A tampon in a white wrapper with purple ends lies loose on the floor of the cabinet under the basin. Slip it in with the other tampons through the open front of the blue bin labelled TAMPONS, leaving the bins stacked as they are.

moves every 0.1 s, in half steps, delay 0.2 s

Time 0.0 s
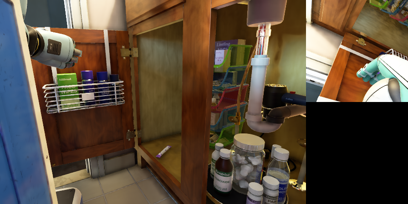C514 R417489395436492576573523564114t518487647i525624648m505625649r485625645l467623622e459387330

hold
Rm500498500
Ri497500500m500477498r500488501l500497501
Ri495500500m500448482r500451492l502474508
Ri494500499m502435454r502430465l507437495
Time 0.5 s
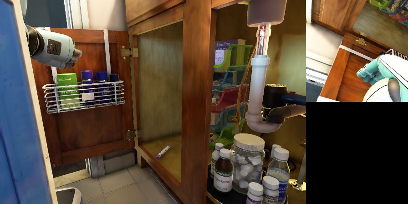C514 R417489395436492576573523564114t518487647i525624648m505619649r485623645l467622623e459387330

Rm503452449r503439437l509428462
Rm502479463r503471444l505453445
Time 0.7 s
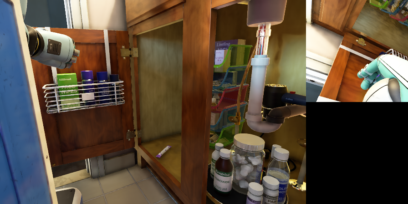C514 R417489395436492576573523564092t518487647i520622649m505573631r485577636l469594630e459387330

Ri499504499m501495485l502486454
Rm500498492l500501483
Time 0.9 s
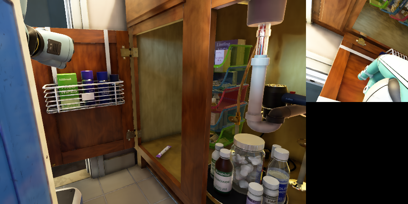C514 R417489395436492576573523564081t518487647i519619649m507553598r488548588l475545592e459387330

Ri499500500m500500494r500500497l501501493
R508500504496496501500t500503501i500494501l501500497
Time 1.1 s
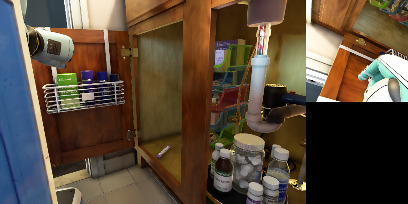C514 R417489395436492576573523564082t518487647i518623648m507552593r488548580l474546574e459387330

R519498508486490501500t500507501i500490501
R536496515473482501500t500510501i500490500
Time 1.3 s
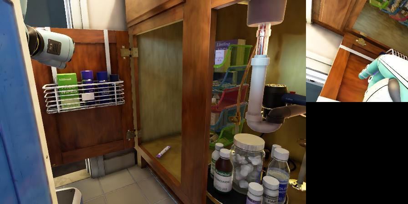C514 R417489395435492576573524564080t518488647i518620649m507552589r488548579l475547572e459386330

R554494522461476502500t500511500i500490499
R570494522448470501500t500511500i500490500
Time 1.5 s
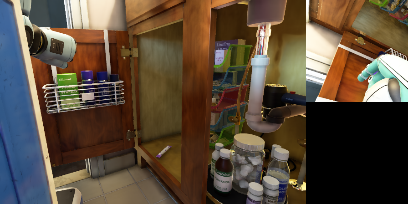C514 R419489396432496574570528566070t518494648i518613649m507552588r488548579l475546571e457381333

R583496523437468500500t500511500i500490498
R592500515428468497500t500510499i500489492
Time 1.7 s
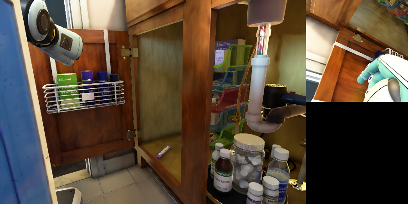C514 R424490398427504568564537567060t518501648i518606649m507552588r488548578l475546571e454372337

R594504509421472495500t500510495i500489486
R594510499418478492500t500511488i501490483
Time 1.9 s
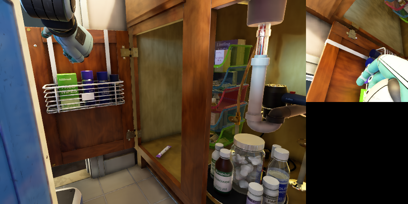C514 R430490399421516559558550565050t518507648i518599647m507552588r488548578l475546571e449361343

R590518492417484490500t500511483i501491488
R584530489416488486500t501508485i502491495
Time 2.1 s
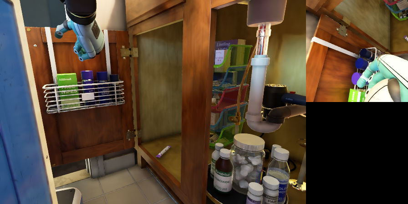C514 R437491399417529548554563556039t518515643i518591635m507552588r488548578l475546571e444353347

R579542485415492484500t501508491i501497499
R578556486417496477500t501505497i501496500
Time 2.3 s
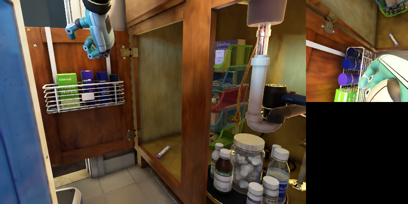C514 R444494397416540537554573543029t519521632i520586630m507552588r488548578l475546571e441348351

R580572490421500472500t500503499
R582588498433506465500i500498500
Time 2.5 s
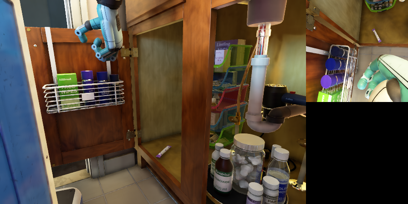C514 R450498395418551524557578526025t519525629i520584630m507552588r488548578l475546571e440346356

R584604509447510460500t500501500
R582616518465514457500t501502500e550558583
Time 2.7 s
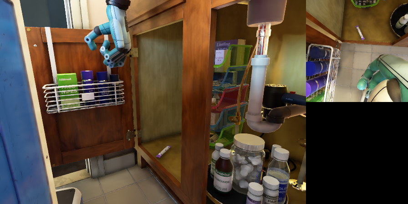C514 R457505394423562514563577509023t519526628i520582630m507552588r488548578l475546571e442347363

R579626528483516455500t500503499i500497499m500500499r500500499l500500499e560574575
R574632532497520457500t500501500i500500499m501500500r500501500l501500500
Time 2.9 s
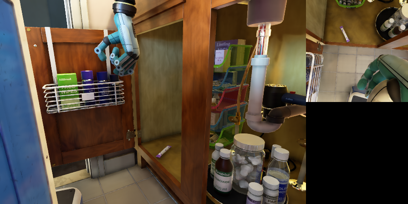C514 R465514395431572508572570498022t520527628i520582630m507552588r488548578l475546571e445352369

R570638530509524458500t500502500m501500500l501500500
R571640524517528460500i500501500m500500501r500500501l500500501e564618532
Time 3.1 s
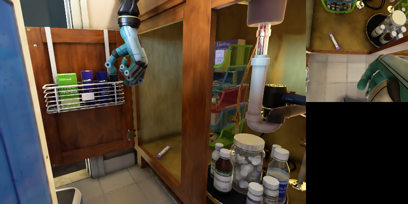C514 R472525397440580509579560492020t520529628i520581629m507552588r488548578l475546571e451358374

R572640518523532460500
R574638514527532462500
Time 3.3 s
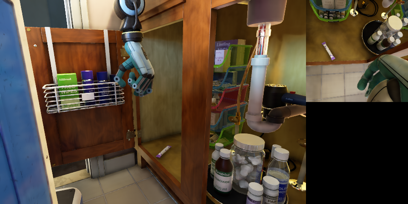C514 R478536400450585516585552489020t520529628i520582629m508552588r488548578l475546571e456367378

R574640514528532464500
R573640523529532463500
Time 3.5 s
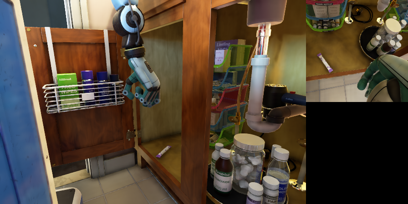C514 R485547403461588526589544485019t520530628i520582629m507552589r488548579l474546571e461377379

R565640536528530461500
R553640550527526459500
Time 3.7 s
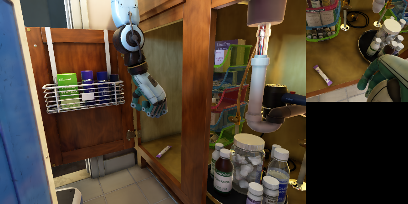C514 R492557405472589536591537481019t520530628i520582629m507552589r488548579l474546571e467389381

R536638568523520457500
R522634579516516458500
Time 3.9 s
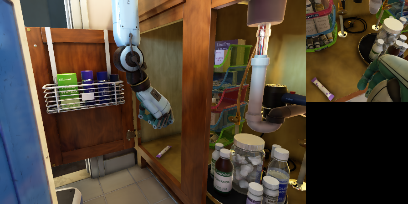C514 R498568410484588545593528476019t520530628i520582629m507552589r488548579l474546571e470402384

R507628582509512458500
R500618576503508465500
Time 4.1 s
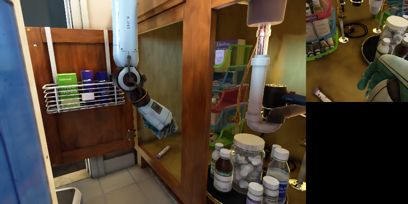C514 R502578417496586550595519474019t520530628i520582629m507552589r488548579l474546571e470417391

R496608561500504470500
R499592546499504478500
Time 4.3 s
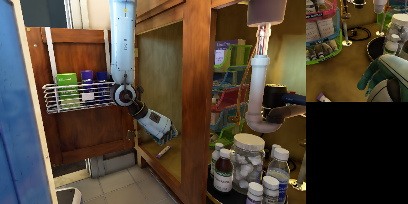C514 R503588424507585552595510472019t520530628i520582629m507552589r488548579l474546571e467430398

R503576528498502487500
R505556514
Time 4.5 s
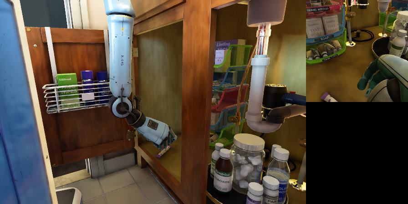C514 R503595429513585552596503471019t520530628i520582629m507552589r488548579l474546571e464440403

R504534505
hold
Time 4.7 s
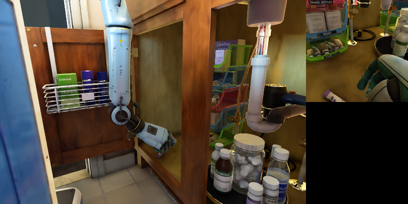C514 R504600430515585551596501471019t520530628i520582629m507552589r488548579l474546571e463445405

hold
hold
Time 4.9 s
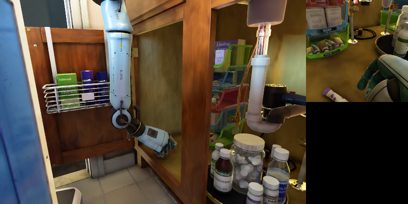C514 R504602431515585551596500471019t520530628i520582629m507552589r488548579l474546571e463447405

hold
hold
R498510501
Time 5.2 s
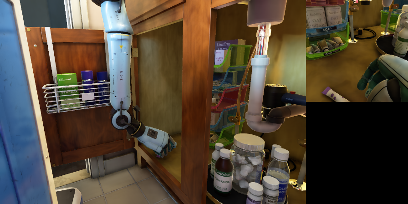C514 R504602431515585551596500471019t520530628i520582629m507552589r488548579l474546571e463448405

R495518504
R494530505
R494538505
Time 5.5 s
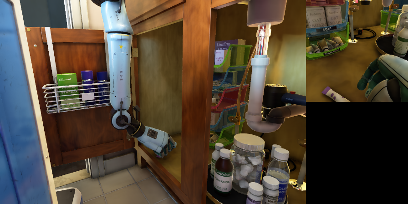C514 R504603431515585551596500471019t520530628i520582629m507552589r488548579l474546571e462449405

R495540504
R497536502
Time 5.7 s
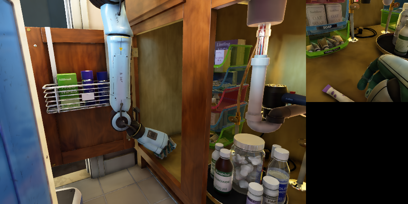C514 R504605431515585551596500471019t520530628i520582629m507552589r488548579l474546571e462451406

R497530500
R498522501
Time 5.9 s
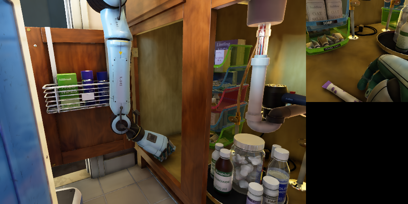C514 R503609432515585551596500471019t520530628i520582629m507552589r488548579l474546571e461455406

hold
R500506500
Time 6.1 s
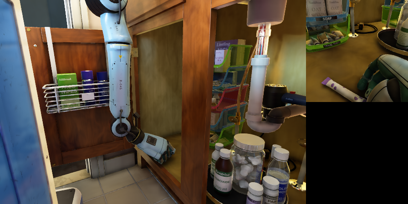C514 R503611432515585551596500471019t520530628i520582629m507552589r488548579l474546571e461457406

hold
hold
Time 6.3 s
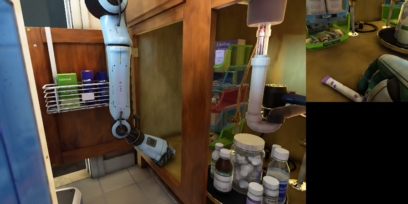C514 R503612432515585551596500471019t520530628i520581629m507552589r488548579l474546571e461457406

Rt500503501i500497501
Rt500505501i500496501
Ri500496501
Ri501495500
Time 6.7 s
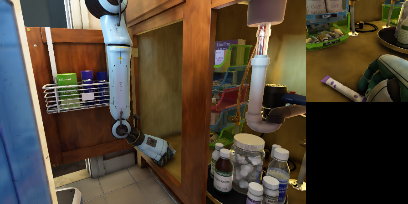C514 R503612432515585551596500471016t521532628i521579629m507552589r488548579l474546571e461457406

Ri500495500
Rt499502500i500495500
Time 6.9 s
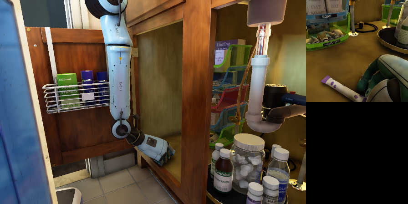C514 R503612432515585551596500471013t521534628i521577629m507552589r488548579l474546571e461457406

Rt499502500i500495501
Rt499503500
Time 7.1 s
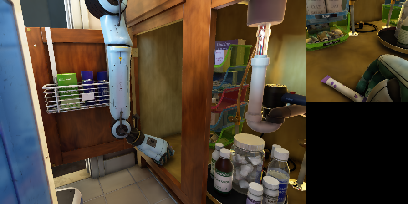C514 R503612432515585551596500471011t521535628i521574629m507552589r488548579l474546571e461457406

Rt499504500i500495500
Rt499500499i500499499m500500499r500500499l501500499
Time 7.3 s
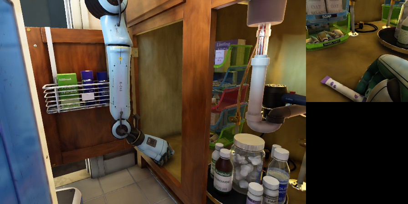C514 R503612432516585551596500470009t521536628i521572630m507552589r488548579l474546571e461457406

Rt500502498i501497498m500500497r500500497l501500497
Rm500500496r500500496
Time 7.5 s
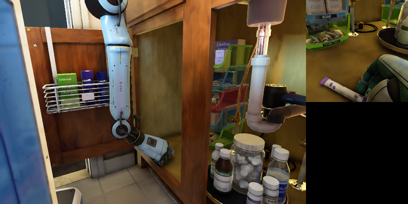C514 R504612432516585551596500470008t521536628i521572630m507552588r488548579l474546571e461457406

Rt500503499i501496499m500500496l501500497
Rm500500496r500500496l501500497
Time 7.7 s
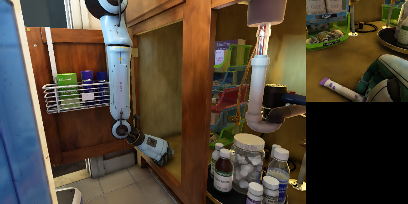C514 R503612432516585551596500470007t521536627i522571629m507552586r488548576l475546569e461457406

hold
Rt500503499m500500496r500500497l500500497
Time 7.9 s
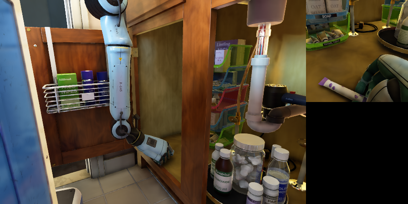C514 R503612432516585551596500470007t521537627i522571629m507552584r488547575l475547568e461457406

Rm500500496r500501497l500501497
hold
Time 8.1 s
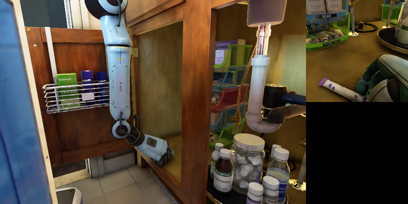C514 R503612432516585551596500470007t522537627i522571629m507552582r488547573l475547566e461457406

Rm500501497r500501498l500501498
R498500501t500502500i500497499r500501498l500501499
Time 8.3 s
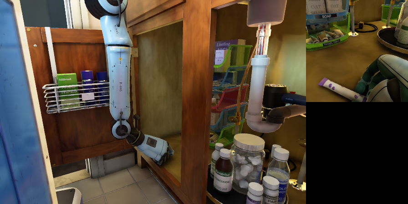C514 R503612432516585551596500470007t522537627i522571629m507552579r489548571l475548564e461457406

R500494500m500501499r499502499
R500486500m500500501
R503474498503498500500i500498500
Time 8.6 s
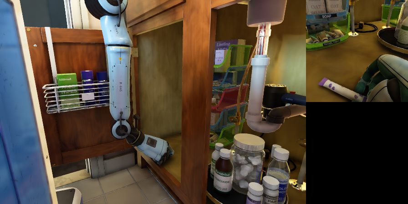C514 R503612432516585551596500470007t521537627i522571629m507553577r489549569l474548563e461457406

R505460496503496500500i500498500m500499502r500500501l500500501
R508446494503494498500m500500502r500500502l501500502
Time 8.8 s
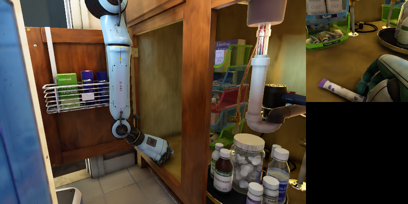C514 R503611432515585551596500471007t521537628i522570629m507553578r488550569l474548563e461456406

R512432493505490494500t500503499m500500502
R517416492505488486500
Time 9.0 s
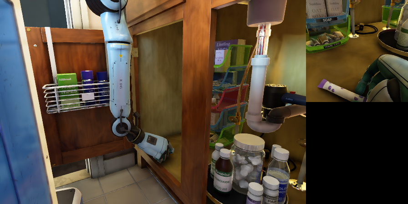C514 R504608431515584552596501472006t521537628i522570630m507552579r488550570l474548563e462452404

R521402491504484479500e522436476
R524388489504482469500
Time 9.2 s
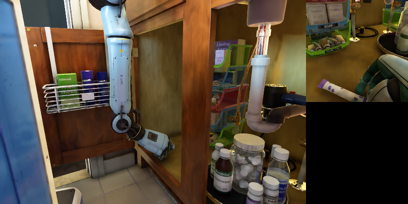C514 R505602431515583553597499474006t521537628i521570630m508552580r488550571l475548565e464447403

R530376490503478458500
R533366490500476450500
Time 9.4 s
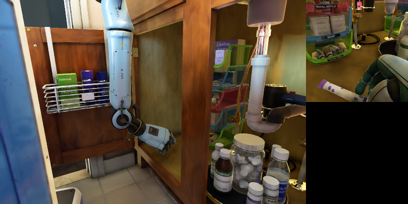C514 R507594430518582554597493478006t521537628i521570630m508552580r488550571l475548565e465442401

R538360494498478444500
R542358499496482442500
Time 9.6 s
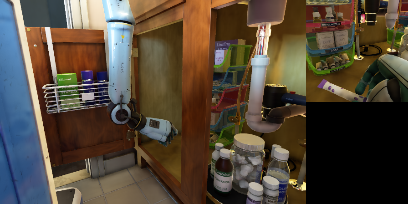C514 R509584429524579556597482484006t521537628i521570630m508552580r488550571l475548565e466437398

R545360503495486444500
R549360508494490442500
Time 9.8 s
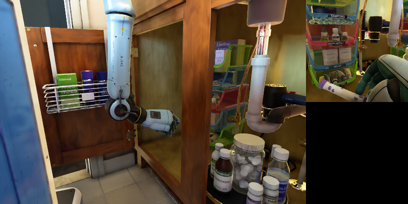C514 R513572429532576557594467490006t521537628i521570630m508552580r488550571l475548565e467432396

R550360513492494443500
R550362517490496444500i500497499
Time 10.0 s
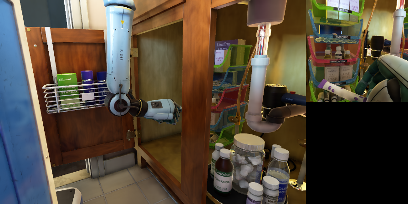C514 R517561429541571557588453495006t521537628i521570630m508552580r488550571l475548565e467427394

R549370518491500449500
R546384518492500453500
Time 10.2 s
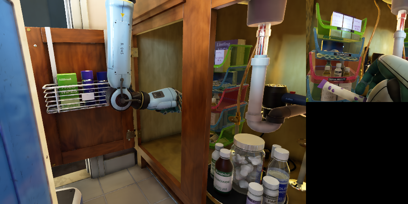C514 R521550430551566556580440498006t521537628i521570630m508552580r488550571l475548565e466423393

R538406517494502462500
R530428513495502471500
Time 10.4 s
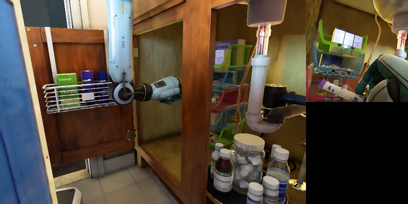C514 R525539431559559554571429500006t521537628i521570630m508552580r488550571l475548565e465419393

R519456508498502481500
hold
